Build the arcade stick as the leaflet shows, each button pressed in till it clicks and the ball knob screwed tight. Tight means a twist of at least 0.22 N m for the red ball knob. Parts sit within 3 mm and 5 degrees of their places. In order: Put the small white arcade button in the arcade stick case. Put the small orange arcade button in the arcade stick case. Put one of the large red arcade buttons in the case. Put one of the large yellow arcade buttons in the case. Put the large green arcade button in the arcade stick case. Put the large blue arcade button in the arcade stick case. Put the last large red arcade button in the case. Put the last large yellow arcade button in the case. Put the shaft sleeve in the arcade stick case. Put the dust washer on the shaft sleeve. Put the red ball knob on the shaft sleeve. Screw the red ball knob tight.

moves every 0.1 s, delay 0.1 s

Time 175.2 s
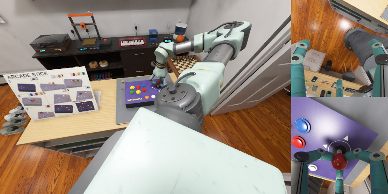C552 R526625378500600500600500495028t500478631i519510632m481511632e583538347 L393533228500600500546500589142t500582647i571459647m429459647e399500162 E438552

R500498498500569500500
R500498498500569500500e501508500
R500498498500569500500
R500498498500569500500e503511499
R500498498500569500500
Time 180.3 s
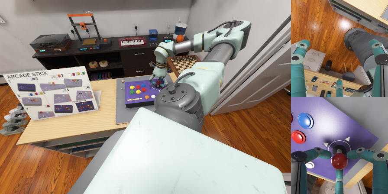C552 R526625378501600500596499528040t500472632i524514632m476514633e582537348 L393533228500600500546500589142t500582647i571459647m429459647e399500163 E438552

R501498499500433500500e497495501
R501498499500452500500
hold
hold
hold
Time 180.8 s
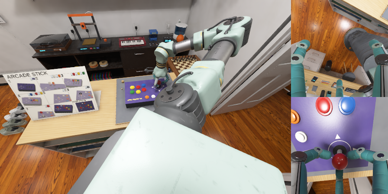C552 R526625378501600500548500588040t500472632i524514632m476514633e581535348 L393533228500600500546500589142t500582647i571459647m429459647e399500163 E438552

hold
hold
Rt500506500i496498500m504498500
R500499499500500501500
R500499499500501501500i496498500m504498500
R500499499500503501500t500503500i496497500m504498500
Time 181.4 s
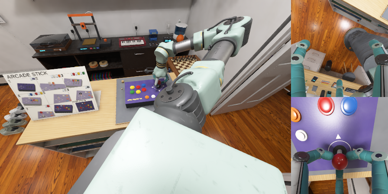C552 R526625378500600500544500590032t500477632i521513632m479512633e581535348 L393533228500600500546500589142t500582647i571459647m429459647e399499163 E438552

R501498499500510500500t500498500i500499500m501500500
R501498499500520500500t500505496i490494494m510494494
R500499499500537500500t500513492i481490486m519489486
R500499499500553500500t500518488i475487479m523486479e501507501
R500498498501564500500t500517489i476488481m522487481
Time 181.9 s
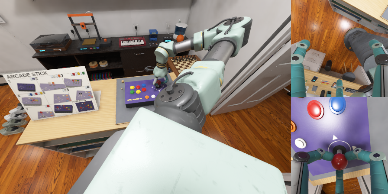C552 R526625378500600500568500573027t500478631i519510631m482511631e582535348 L393533228500600500546500589142t500582647i571459647m429459647e399499163 E438552

R500497498501568500500t500516490i477489482m522487482
R500497498500569500500e502509500
R500497499500569500500
R500497499500570500500
R501498498500570500500
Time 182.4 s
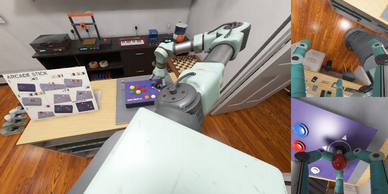C552 R525625378500600500599500484026t500479631i519510631m482511631e583538347 L393533228500600500546500589142t500582647i571459647m429459647e399500162 E438552

R501498498501570500500e503509499
R501498498501569500500
R500498498500569500500
R500498499500569501500
R500498499500570500500e502511500
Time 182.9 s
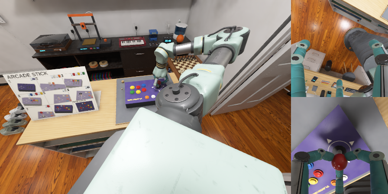C552 R526626378500600500539500408026t500479631i519510631m482511631e584541347 L393533228500600500546500589142t500582647i571459647m429459647e399500162 E438552

R501498498500568500500
R500498498500559500500
R501498498500548500500m521486483
R501498498500541500500
R501498498500535500500
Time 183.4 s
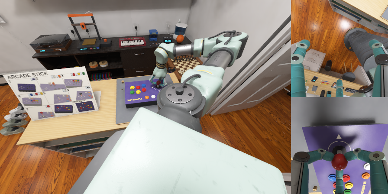C552 R525626378500600499455499411026t500479631i519510631m482511631e585545346 L393533228500600500546500589142t500582647i571459647m429459647e399500162 E438552

R500498498500525500500
hold
hold
hold
hold
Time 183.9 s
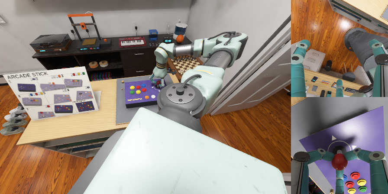C552 R525626378500600499433499426026t500479631i519509631m482511631e585545346 L393533228500600500546500589142t500582647i571459647m429459647e399500162 E438552

R501497498501512500500
R501498498501522500500e500506500
R501498498501521500500
R501498498500513500500i476491482m520484483
hold
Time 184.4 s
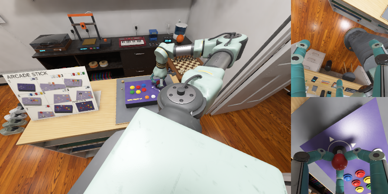C552 R526626378500600500421500438026t500479631i520509631m482511631e585546346 L393533228500600500546500589142t500582647i571459647m429459647e399500162 E438552

hold
hold
Rt500512492i481492488m516488488
Rt500504498i492497497m506495497
Rt500499500i500500501m500500501
Rt500498500i501501500m499501500
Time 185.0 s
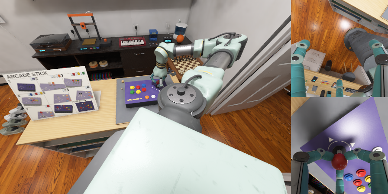C552 R526625378500600499419500441028t500477631i520509632m482512632e585546346 L393533228500600500546500589142t500582647i571459647m429459647e399500162 E438552

Rt500497499i502502499m498501499
Rt500497500i503502499m497501499
R500498499t500493501i506505501m493503500
Rt500495501i505505501m493503501
Ri503504501m495502501
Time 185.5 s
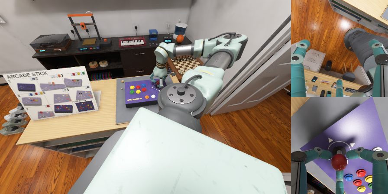C552 R526625378500600499419500442041t500471632i525512632m476515632e585546346 L393533228500600500546500589142t500582647i571459647m429459647e399500163 E438552

Rm498500501
R500497499
R501489499
R501478499m501500500
R501463498
R501453495
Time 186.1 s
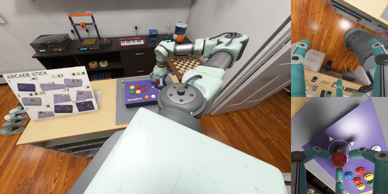C552 R526622378500600500419500442046t500469632i527515632m473515633e586546346 L393533228500600500546500589142t500582647i571459647m429459647e399500163 E438552

R502447489
R503446483e508490491
R504448479e509491490
R504452477
R504461480
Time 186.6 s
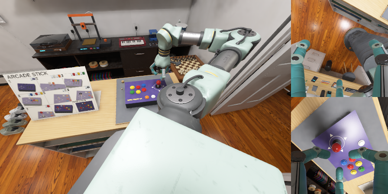C552 R526602374500600500419500442045t500469632i527515632m473515633e589542342 L393533228500600500546500589142t500582647i571459647m429459647e399500163 E438552

R503471484
R502482490
R501491495
hold
hold
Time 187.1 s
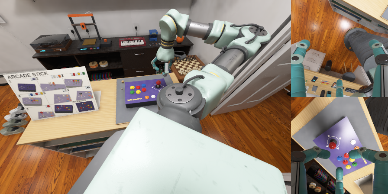C552 R527591368500600500419500442045t500469632i527515632m473515633e591539339 L393533228500600500546500589142t500582647i571459647m429459647e399500163 E438552

hold
hold
hold
hold
hold
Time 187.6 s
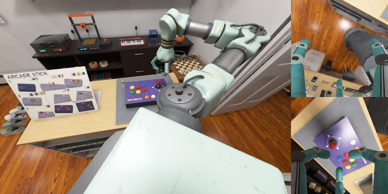C552 R527591368500600500419500442045t500469632i527515632m473515633e591539339 L393533228500600500546500589142t500582647i571459647m429459647e399500163 E438552

hold
hold
hold
hold
hold
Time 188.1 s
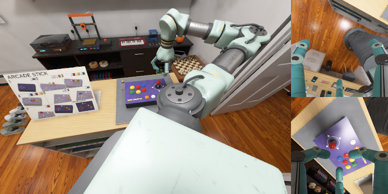C552 R527591368500600500419500442045t500469632i527515632m473515633e591539339 L393533228500600500546500589142t500582647i571459647m429459647e399500163 E438552

done
